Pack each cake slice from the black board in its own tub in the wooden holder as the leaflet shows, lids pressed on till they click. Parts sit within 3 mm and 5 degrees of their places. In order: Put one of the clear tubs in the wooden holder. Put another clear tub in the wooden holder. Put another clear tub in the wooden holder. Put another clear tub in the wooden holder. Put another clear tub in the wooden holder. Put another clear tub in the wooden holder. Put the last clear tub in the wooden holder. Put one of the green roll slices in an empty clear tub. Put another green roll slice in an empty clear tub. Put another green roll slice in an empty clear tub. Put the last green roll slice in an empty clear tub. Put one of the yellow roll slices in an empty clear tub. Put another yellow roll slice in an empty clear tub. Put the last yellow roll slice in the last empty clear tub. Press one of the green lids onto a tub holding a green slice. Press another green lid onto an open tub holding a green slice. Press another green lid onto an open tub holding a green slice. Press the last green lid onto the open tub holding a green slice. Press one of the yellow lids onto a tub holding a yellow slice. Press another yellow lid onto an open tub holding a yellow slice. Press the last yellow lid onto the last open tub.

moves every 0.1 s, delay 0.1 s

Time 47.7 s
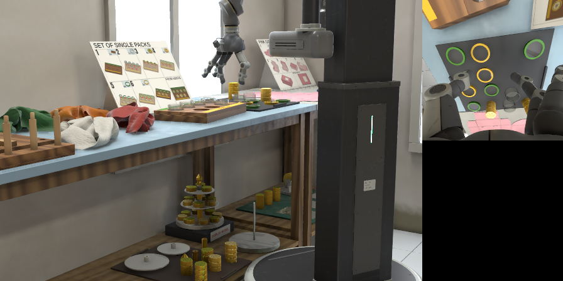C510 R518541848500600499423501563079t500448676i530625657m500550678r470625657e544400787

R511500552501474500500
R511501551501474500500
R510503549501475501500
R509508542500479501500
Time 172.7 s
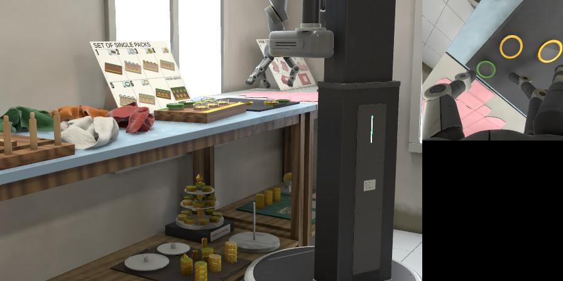C510 R568550866504600499401504487069t500452674i530625657m500546676r470622659e569403806

R508521509
R503514503
R500506500
R500502499
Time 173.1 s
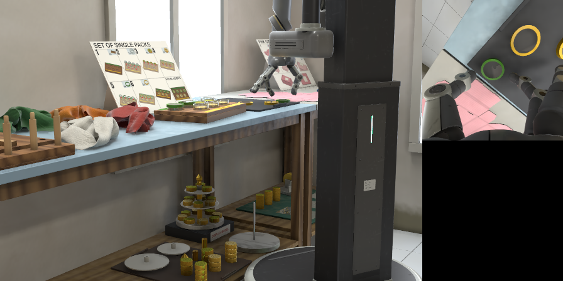C510 R571557869504600500401504488069t500452674i530625657m500546676r470622659e570407811

hold
hold
hold
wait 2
R500508500t500505493m500495493r500502498
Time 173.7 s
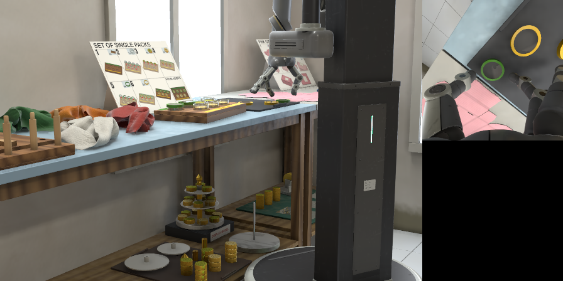C510 R571557869504600500401504488069t500452674i530625657m500546676r470622659e570407811

R500515500
R500515500t500504493m500496493
R500511500t500504493m500496493r500503497
R500508500t500503494m500496492
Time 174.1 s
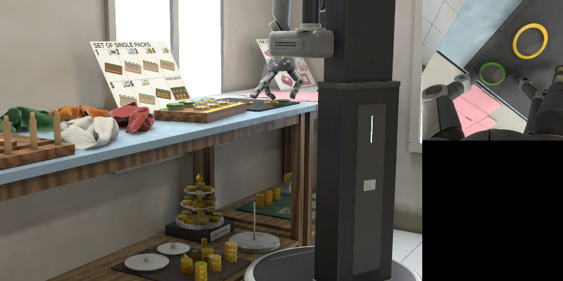C510 R571563869504600500401504488056t500459666i530625657m500539668r470621660e570411814

R500506500m500496493
R500504500t500501497m500496496
R500503500t500501497m500495498
Rt500502497
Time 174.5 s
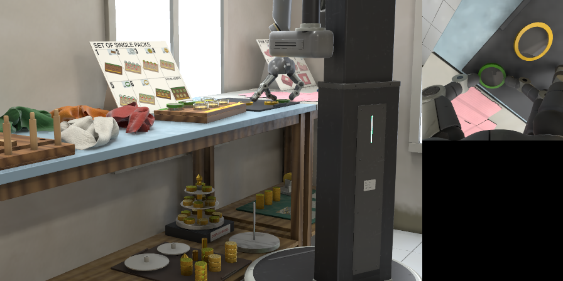C510 R571565869504600500401504488048t500462660i530625657m500534661r470621660e570413815

Rt500503498m500501500
Rt500501503m500498499
Rt500503503i500495504m500494498r500501499
Rt500503502i500493506m500493498r500497503
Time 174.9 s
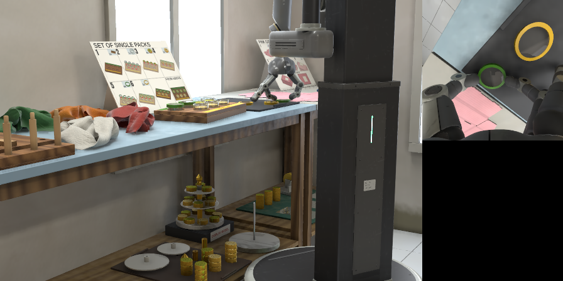C510 R571565869504600500401504488049t500461661i530624658m500534660r470620661e570413815

R500499500i500492506r500494504
R500494500i500492506r500494504
R499488499t500504499i500492506r500494504
R496478496500500501500i500492505r500492505
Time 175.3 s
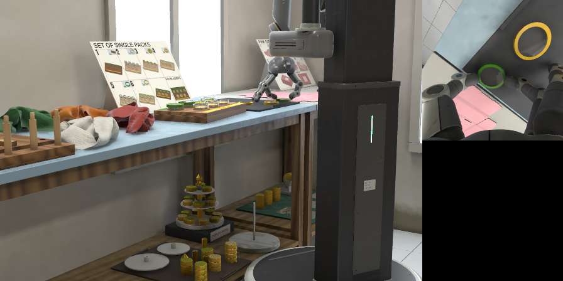C510 R571562869504600500401504488048t500461662i530614665m500533660r470613666e570411814

R491470491500500502500i500492505r500492505
R481470481500500503500i500492505m500495499r500492505
R471475471499501503500i500493504r500493504
R465482466499501503500i500494504r500494503
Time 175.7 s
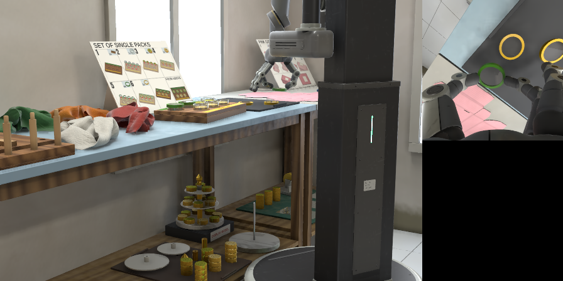C510 R562550861500600501401500488048t500461662i530604671m500533660r470604672e570400804

R461488464499500503500e487484476
R461493463499500503500e486487478
R461496463499500503500e488490481
R461498463499500503500
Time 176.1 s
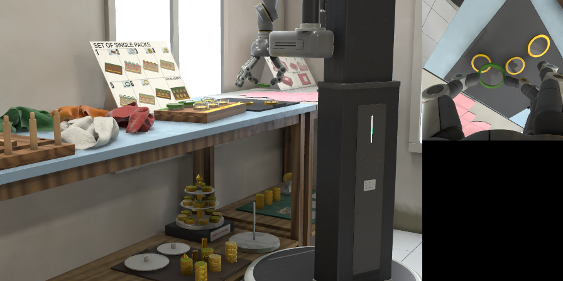C510 R545546844496600500401496488048t500461662i530601674m500533660r470600674e565394794

R461499463499500503500
R461500463499499503500
R461500462499499503500
R461500462
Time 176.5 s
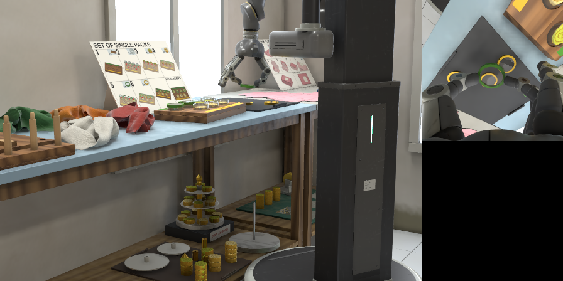C510 R527546827492600499401492488048t500461662i530600674m500533660r470600674e559391786

R461500463
R461500463500500501500
R461500463
R461500463e477501476
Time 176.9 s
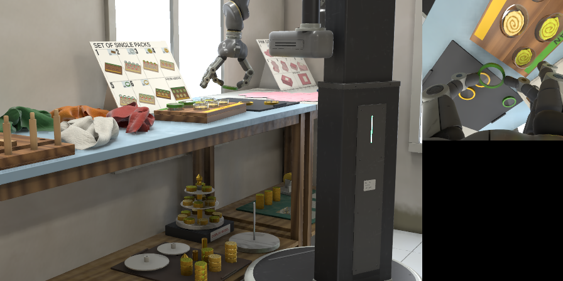C510 R510546811491600499401491488048t500461662i530600674m500533660r470600674e550390777

R461500462
R461500462
R462500464
R467502469
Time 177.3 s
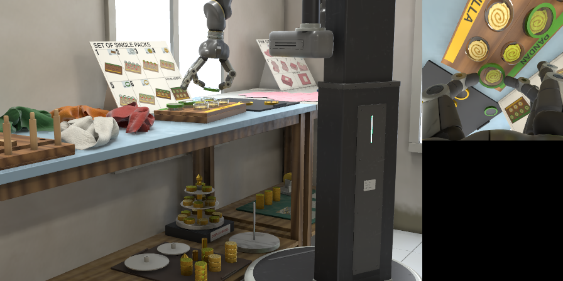C510 R492546794491600499401491488048t500461662i530600674m500533660r470600674e540392766

R473504475
R484507484
R492508492
R497505498
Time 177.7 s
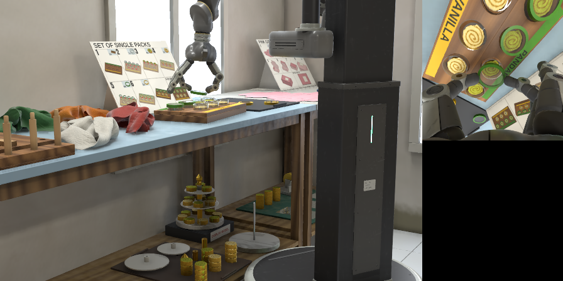C510 R484549786491600499401491488048t500461662i530600674m500533660r470600674e534395762

hold
R500500500
hold
hold
hold
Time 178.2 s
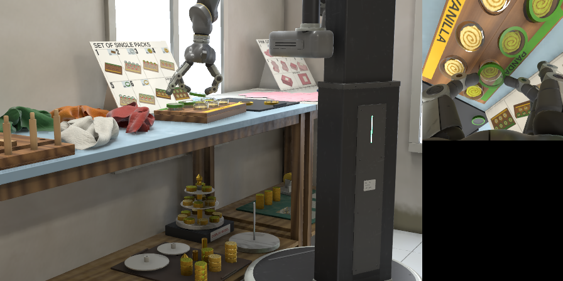C510 R484549786490600499401490488048t500461662i530600674m500533660r470600674e534395762

hold
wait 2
R502504501
R504508501
R503507500
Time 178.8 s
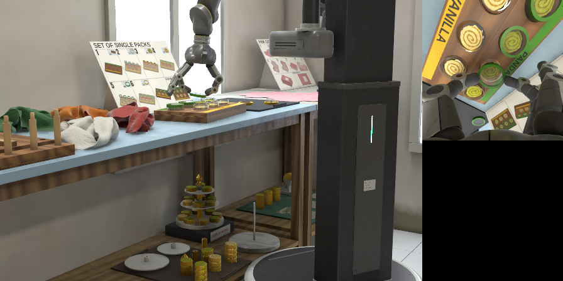C510 R485551786491600499401491488048t500461662i530600674m500533660r470600674e533396763

R500504500
R498503499
R497503499500500499500
R497504500500500496500
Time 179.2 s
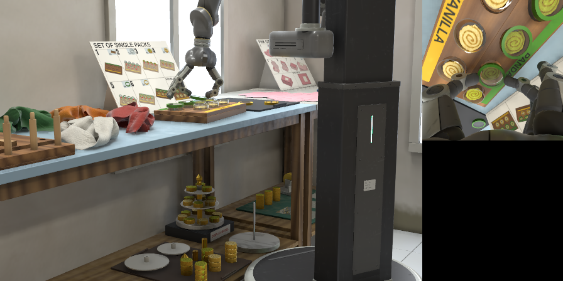C510 R484553786491600499401491488048t500461662i530600674m500533660r470600674e532397763

R498505500501500493500
R499506500501500491500
R499507500501500492500
R500508500501500495500
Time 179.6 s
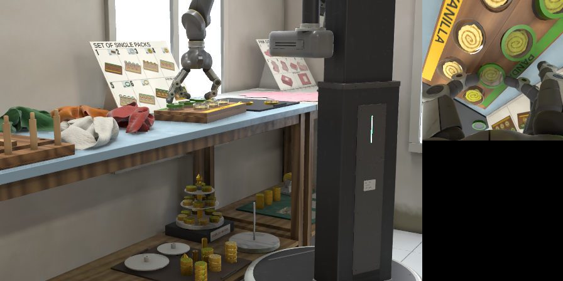C510 R484555786503600500401503488048t500461662i530600674m500533660r470600674e525401758

R501512500
R501514500
R501515500
R501515500
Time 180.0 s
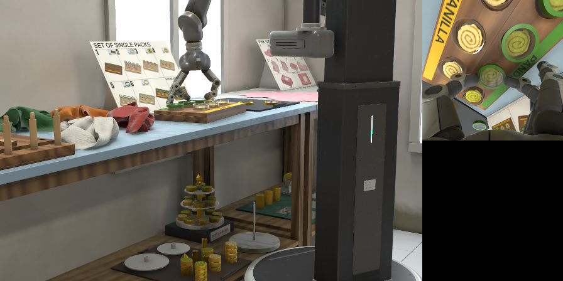C510 R484556786505600501401505488050t500460659i530600674m500534658r470600674e523403757

R501514500
R501508500e497504500
R501502500
R501498500
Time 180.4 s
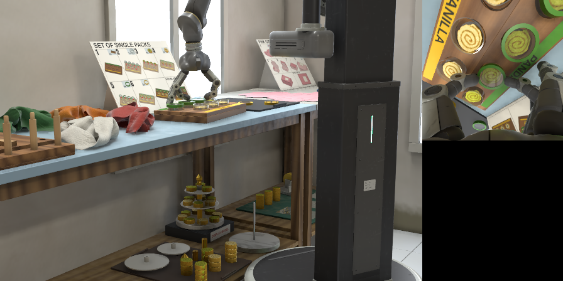C510 R483556786505600501401505488049t500461660i530600674m500533659r470600674e523403757

R502495501
hold
R500498500
hold
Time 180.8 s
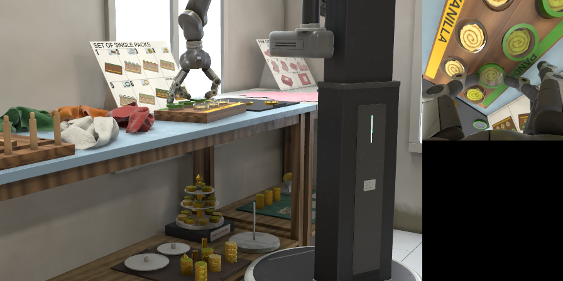C510 R484555786504600500401505488048t500461662i530600674m500533661r470600674e524402756

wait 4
Rt500502500m500497499
R500501500t500499500m500499500
Rt500499501m500502500
Rt500499502
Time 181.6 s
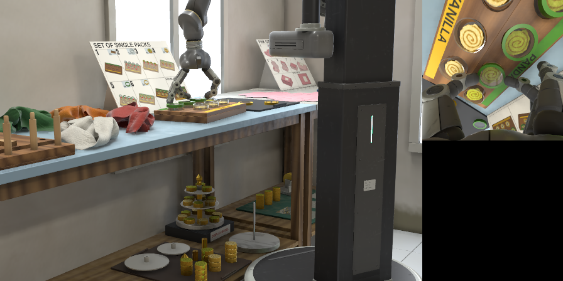C510 R484555786504600500401504488048t500461662i530600674m500533661r470600674e524402757

Rt500499501i500503498m500504503r500503498
Rt500501499i500513492m500503502r500513492
Rt500501498i500516490m500501502r500518488
Rt500501498i500516489r500517489
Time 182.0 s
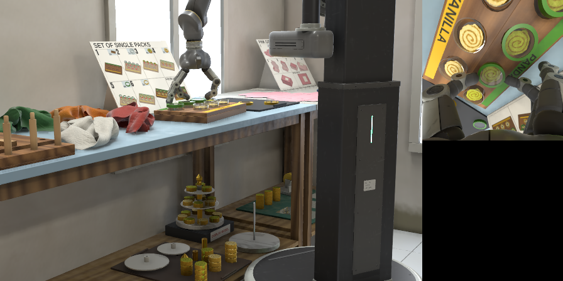C510 R484555786504600500401504488052t500461663i530608670m500537663r470607669e524402757

Ri500512491r500512491
Ri500508493r500507495
Rt500499502m500505506r500504497
R501498500t500493511i500502498m500504511r500502498
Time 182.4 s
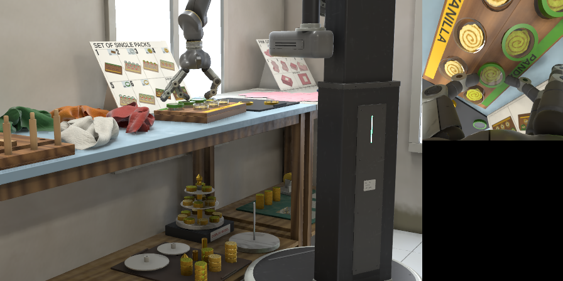C510 R484555786504600500401504488051t500461661i530622659m500536663r470623658e524402757

R501496500t500492513i500503497m500506511r500501499
R500492500i500503497m500505507
R500487500t500498504i500505496
R500483500i500503497
